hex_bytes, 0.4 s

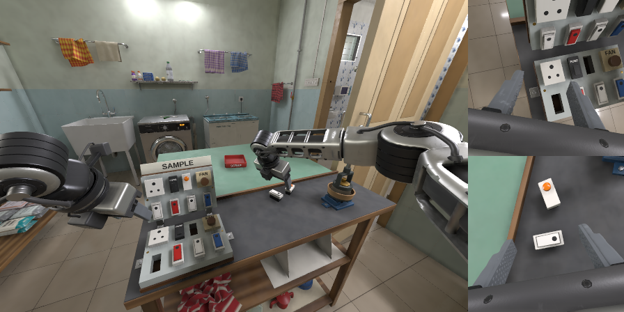R 165 321 511, 38 85 36, 69 0 -72, 84. L -229 257 272, 4 85 53, 100 0 -8, 59. Base. Camera 408, 0 39 92, 100 0 0

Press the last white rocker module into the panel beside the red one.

7217DA9C87ED80F81E5DE800800800800800800779800800800
